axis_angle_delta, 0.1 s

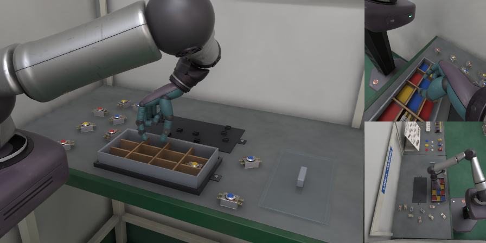R 381 -156 84, -33 -9 -94, -15 99 -4, 17, tips 15 24 125, 15 70 126, 6 43 74, -10 40 66, -22 39 60. Camera -325 -510 501, 84 33 -43, 37 -93 0

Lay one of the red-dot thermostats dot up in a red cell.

position: -0.3 7.0 0.3; rotation: 0.10 0.00 1.00 7.5; gripper: 1.7; thumb: 0.0 0.0 0.0; index: 0.0 0.0 0.0; middle: 0.0 0.0 -0.1; ring: 0.0 0.0 0.0; little: 0.0 0.0 0.0
